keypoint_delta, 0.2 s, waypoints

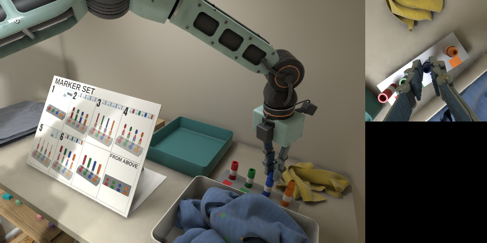R 262 372 500, 21 97 13, 52 0 -85, 14. Base. Camera 494, 3 44 90, 100 -6 0

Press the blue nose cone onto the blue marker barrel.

R500510500503500495496500505 B500500500
